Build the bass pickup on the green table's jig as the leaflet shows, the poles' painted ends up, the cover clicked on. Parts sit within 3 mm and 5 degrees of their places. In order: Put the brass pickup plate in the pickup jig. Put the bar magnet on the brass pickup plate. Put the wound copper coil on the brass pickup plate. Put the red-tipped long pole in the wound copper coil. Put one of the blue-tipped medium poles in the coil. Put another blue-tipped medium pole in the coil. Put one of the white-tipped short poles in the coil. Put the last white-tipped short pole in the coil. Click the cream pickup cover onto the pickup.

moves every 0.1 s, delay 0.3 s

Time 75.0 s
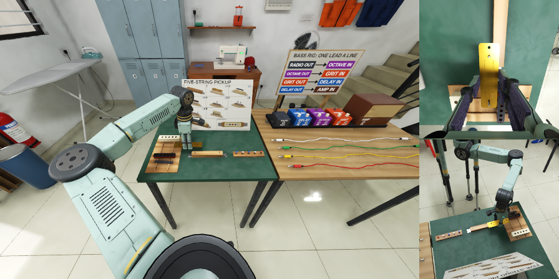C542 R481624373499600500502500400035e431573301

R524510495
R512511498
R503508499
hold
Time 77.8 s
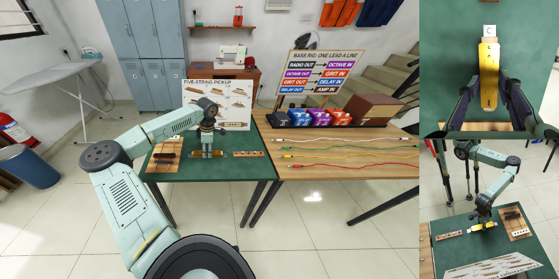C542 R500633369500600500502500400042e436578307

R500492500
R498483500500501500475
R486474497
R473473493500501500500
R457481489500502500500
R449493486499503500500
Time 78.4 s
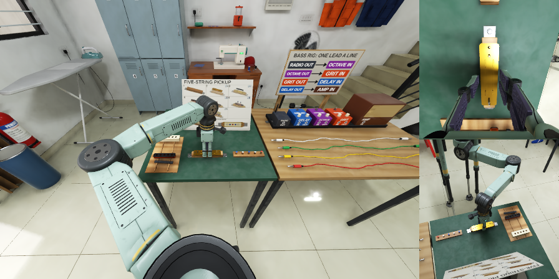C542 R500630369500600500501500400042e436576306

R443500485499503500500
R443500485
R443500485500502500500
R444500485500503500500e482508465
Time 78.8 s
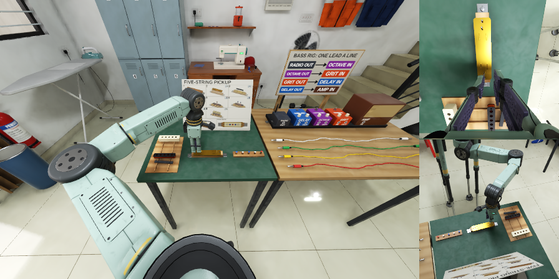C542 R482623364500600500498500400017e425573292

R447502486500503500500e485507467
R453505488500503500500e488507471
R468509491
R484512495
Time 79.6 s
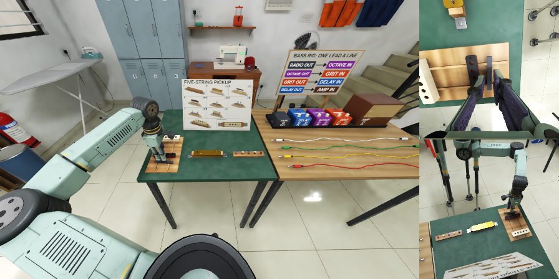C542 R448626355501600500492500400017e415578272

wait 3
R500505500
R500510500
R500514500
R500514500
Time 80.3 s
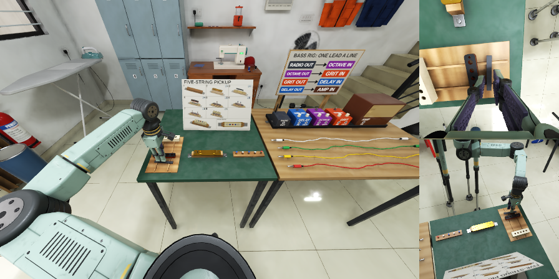C542 R447626355500600500492500400017e415578272

R500512500
R500509500
hold
hold
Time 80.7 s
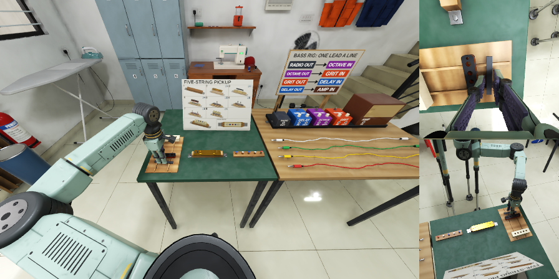C542 R447632355500600500492500400017e414581271

hold
R500500500499500500483
hold
hold
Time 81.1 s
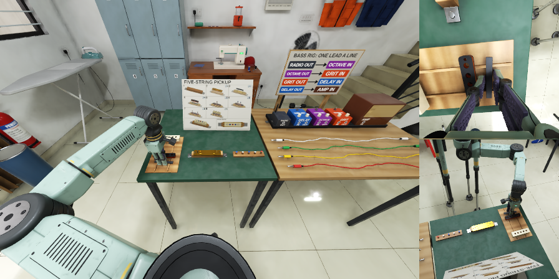C542 R447634355500600500492500400017e414582271

hold
hold
hold
hold
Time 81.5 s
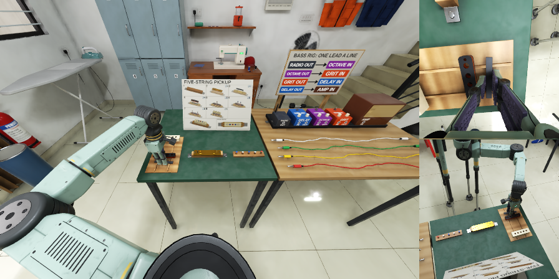C542 R447634355500600499492499400012e415581272

hold
hold
hold
R500492500
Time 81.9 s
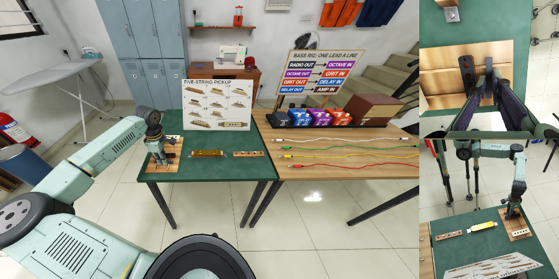C542 R447634355500600499492499400012e415581272

R502484501
R512474503500499500500
R524470506
R540478511500498501500
R551491514500497500500
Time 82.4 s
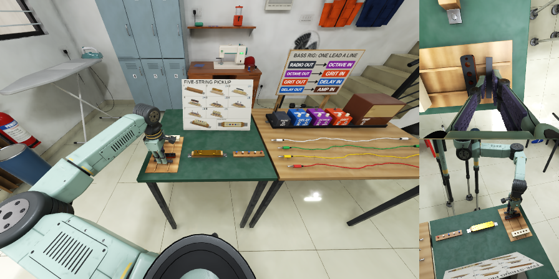C542 R448631355500600499492499400012e415580272

R557500515500497500500
R557500516500497500500
R557500516501497500500
R556500515501497499500
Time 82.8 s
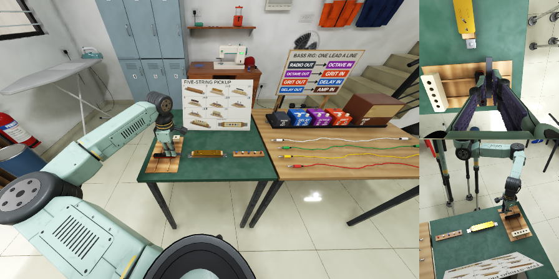C542 R465622360500600499496499400012e421574285

R552502514500497499500e526503535
R547503513500497499500e525503531
R532507509
R517509504
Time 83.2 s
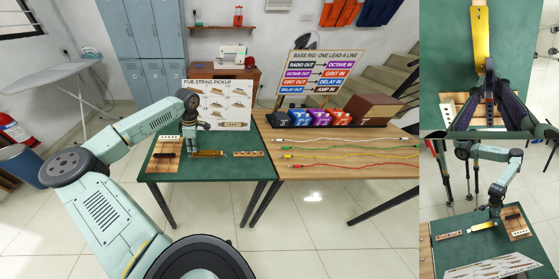C542 R485622365499600500499500400012e428572297

R507507501
hold
hold
hold
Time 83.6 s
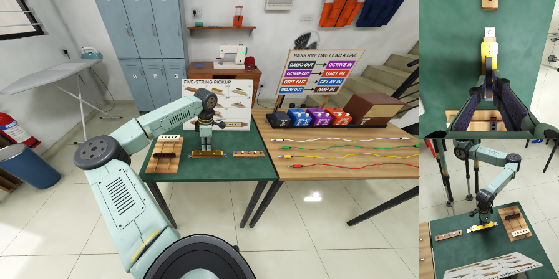C542 R500625369500600499502499400012e436574306

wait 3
R499502500
R499505500
R500507500
R500508500
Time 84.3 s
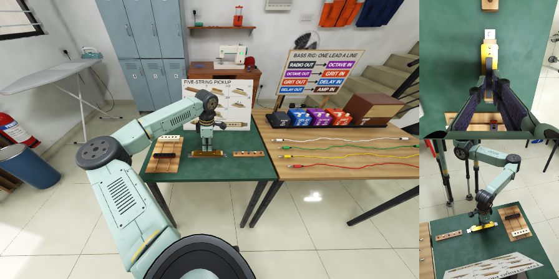C542 R500626369500600500502500400012e436574307

R500509500
R500509500
R500508500
R500506500
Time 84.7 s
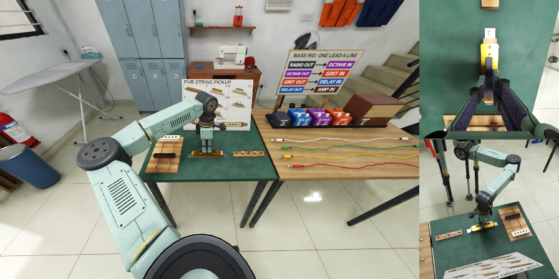C542 R500628369500600500502499400012e436575307

hold
hold
hold
hold
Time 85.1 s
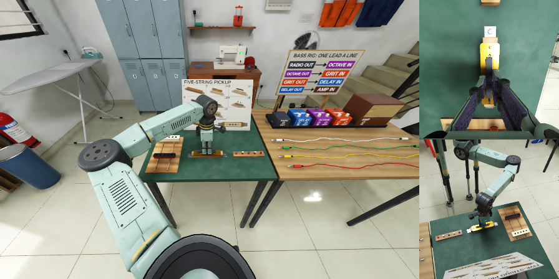C542 R500631370500600500502500400012e436577307

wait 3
R500500500
R500496500
R500491500
R500487500
R500488500
R500491500
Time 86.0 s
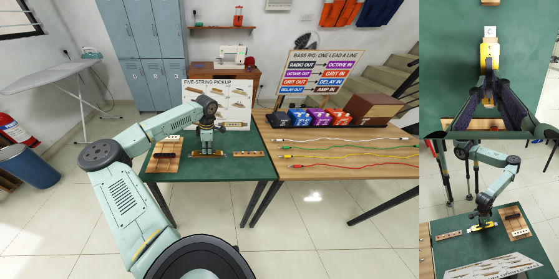C542 R500630369500600500502500400012e436576306

R500495500
hold
hold
hold
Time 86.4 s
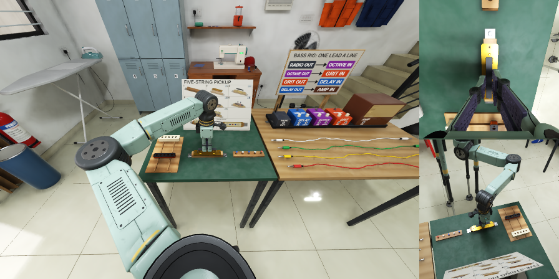C542 R500626369500600500502500400012e436574306

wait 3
R500503500
R500506499
R500508499
R500507500
R500508500
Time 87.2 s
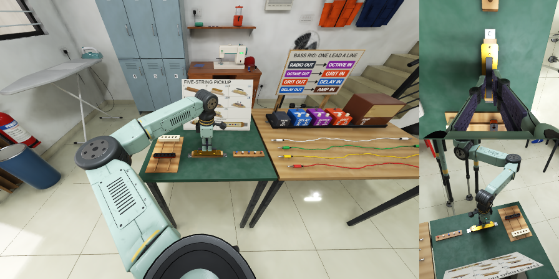C542 R500626369500600500502500400012e436574307

R500509500
R500508500
R500506500
hold
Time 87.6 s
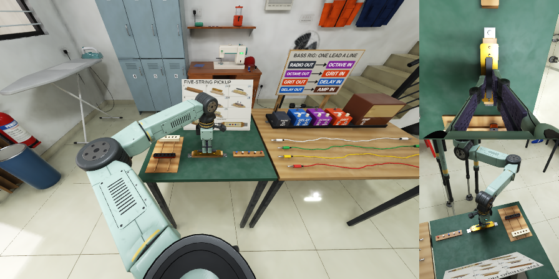C542 R500630369500600499502499400012e436576306

R500501500
hold
hold
hold
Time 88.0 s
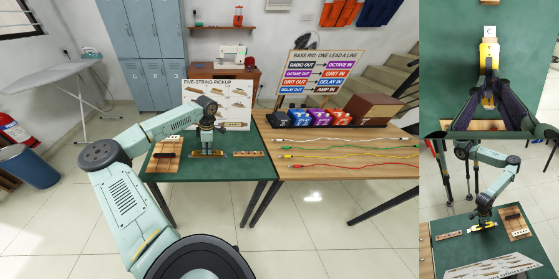C542 R500632369500600500502500400012e435577306

hold
hold
R500500500500500501510
R500500500500500501506
R500501500500500500500
hold
R500500500
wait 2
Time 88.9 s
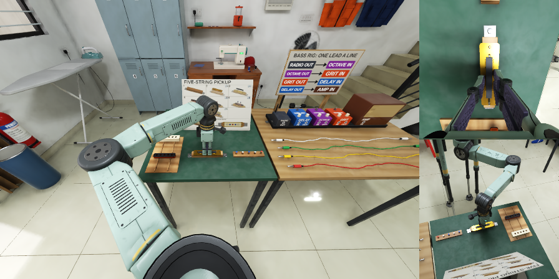C542 R500632369499600500502500400018e436576307

R500493500
R497485500500500500517
R485478499
R469478497
R455485496
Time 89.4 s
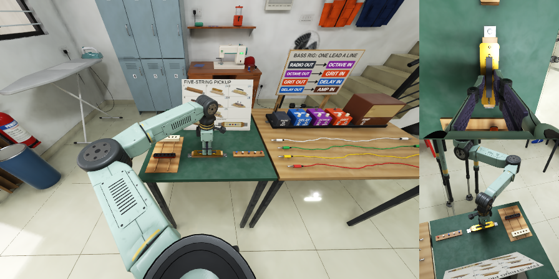C542 R500630369500600500502500400018e436576306

R447494496
R444499496e479505472
R442500495
R443500494
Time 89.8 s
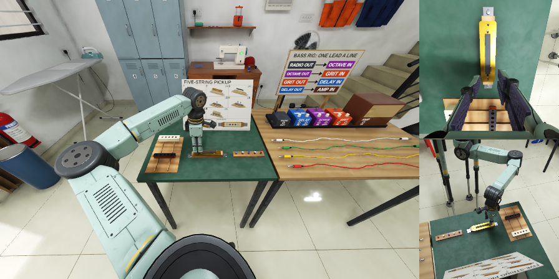C542 R484622368500600500502500400035e428573297

R444500495
R447503495
R455506496500501501500
R470509498
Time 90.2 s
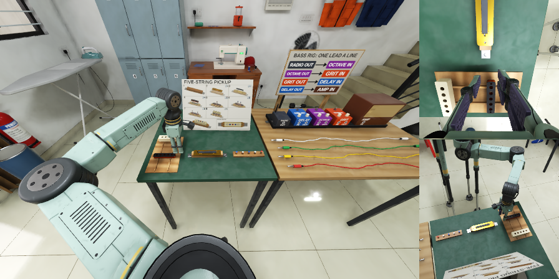C542 R463622366500600500502500400035e422574288

R484511499
hold
R499503500
hold
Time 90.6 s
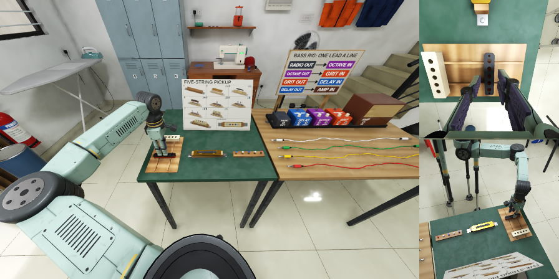C542 R447625365500600500501500400035e418575280

hold
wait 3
R500506499
R500512499500499499500
R500516500
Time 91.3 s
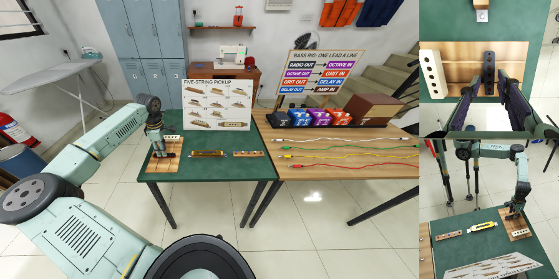C542 R446626365499600500501500400035e418576280

R500515500
R501513500
R500509500
R500505500
